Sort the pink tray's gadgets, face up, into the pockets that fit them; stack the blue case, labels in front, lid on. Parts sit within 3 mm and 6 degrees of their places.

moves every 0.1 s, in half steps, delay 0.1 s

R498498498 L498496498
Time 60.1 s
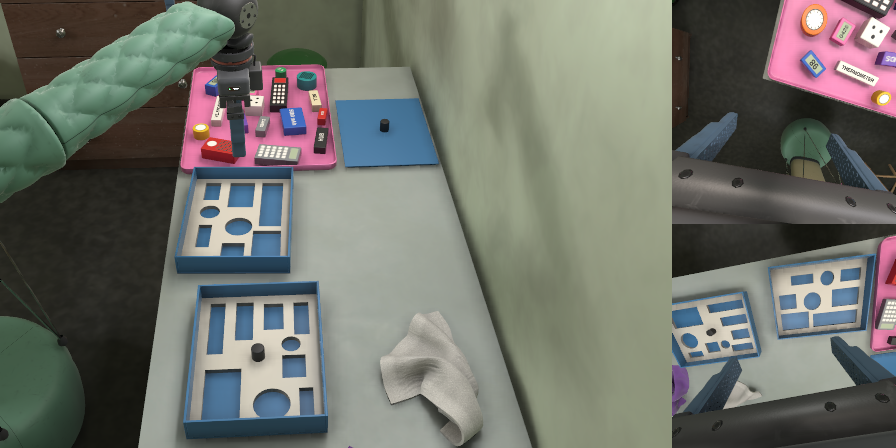C540 R458670506500600500486500599110e374634412 L399689674500600500514500401110e297653747

B502502500
B507506500
B514511500
B520517500
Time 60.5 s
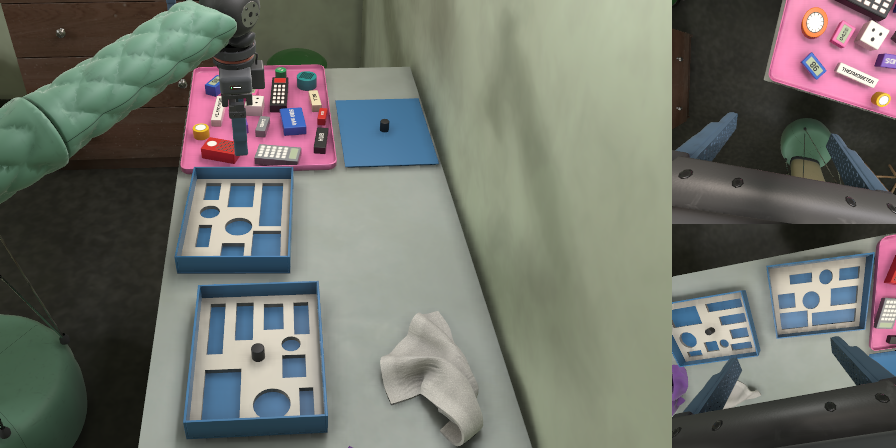C540 R459670507500600500486500599110e376634413 L400688676500600500514500401110e298653748

B525522500
B529524500
B532526500
B531526500
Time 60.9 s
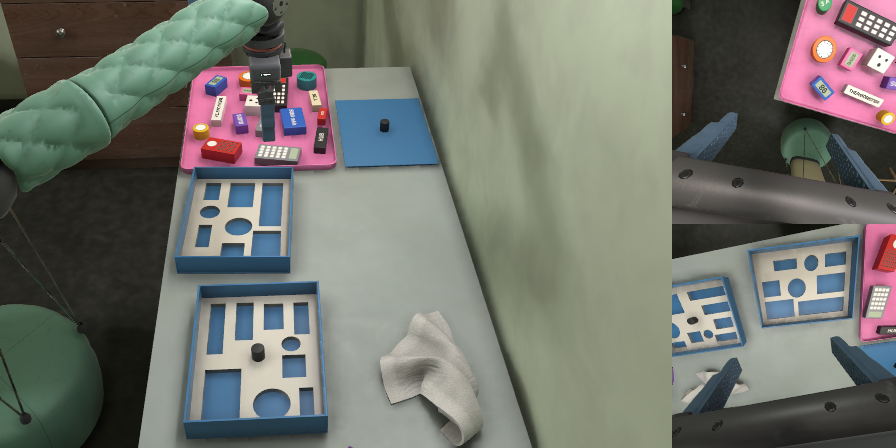C540 R470671519500600500486500599110e385634424 L411689688500600500514500401110e308653759

B530526500
B527523500
B522519500
B517514500
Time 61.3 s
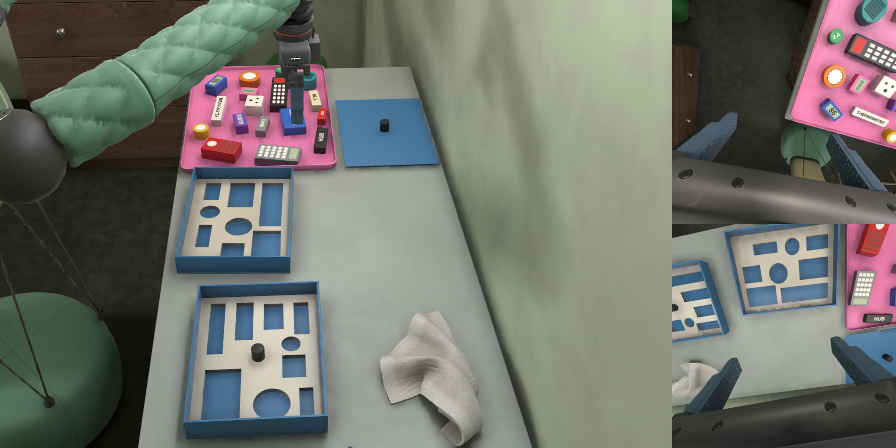C540 R481671532500600500486500599110e396634436 L422689700500600500514500401110e319653771

B510508500
hold
hold
hold
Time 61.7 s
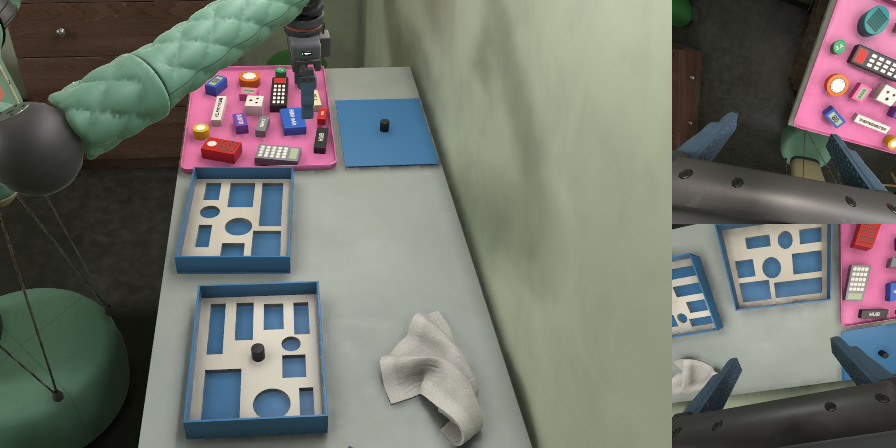C540 R483671535500600500486500599110e400634440 L425689703500600500514500401110e323653776

hold
L502502502
hold
hold
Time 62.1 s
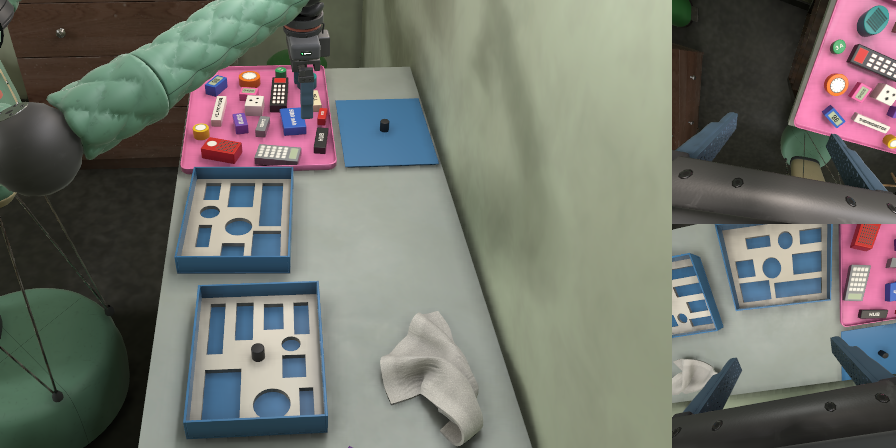C540 R484671535500600500486500599110e400634441 L425689703500600500514500401110e323653776

hold
R488498510500506500460 L498488498500500498500
R481500529500512500460 L498480498500500496500
R472502547500520500460 L498466498502500494500
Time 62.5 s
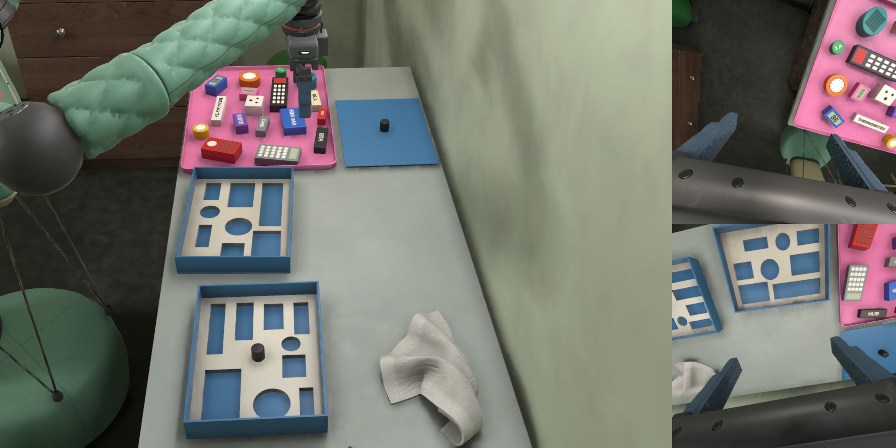C540 R482671537500600500489500599110e400634441 L425688703501600500514500401110e323653776

R463504564500528500460e519484531 L498452498502500490500
R453512578500534500460e524480539 L498436498501500488500
R446520592500540500472e528480547 L496422498503500486500
R444532596502544500500e532482553 L492414498503500484500
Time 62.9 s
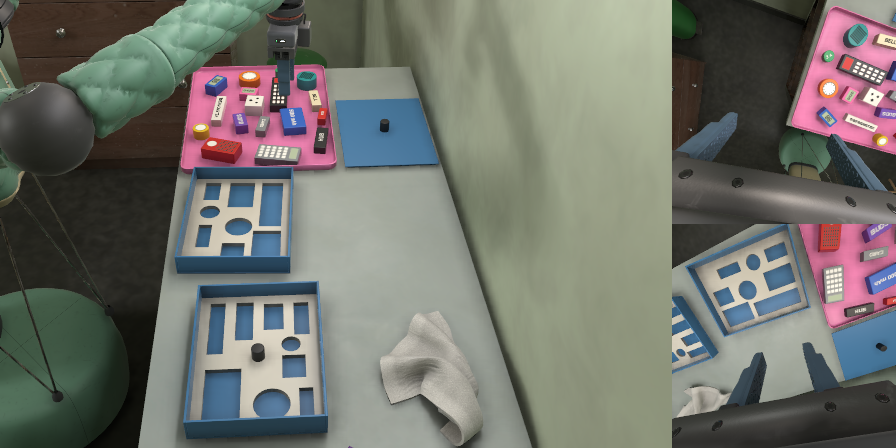C540 R474673552500600499511501599038e403630446 L425677703508600501514500401110e321651776

R440544601502548500500e534484559 L490406496503500480500
R444550594502546500500e537488561 L486402495503500480500
R444558594502546500500e539490566 L482398493503500480500
R446562592502548500500e539490568 L478400493503500480500
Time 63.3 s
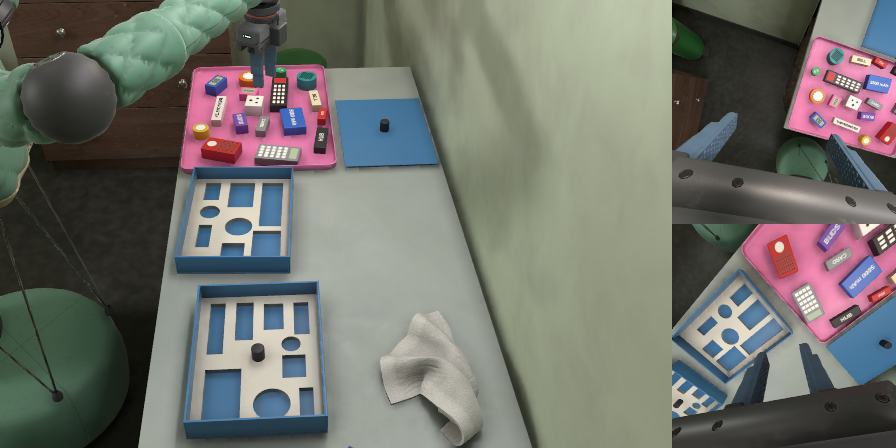C540 R462684574500600500545500589039e409625457 L422656703523597503514500401110e318647775

R446564592500548500500e541492578 L476406493503500482500
R446560592500546500500e542492584 L476414493503500482500
R446562594502548500500e540492590 L476422493501500484500
R446562594502548500500e538494594 L476434495501500486500
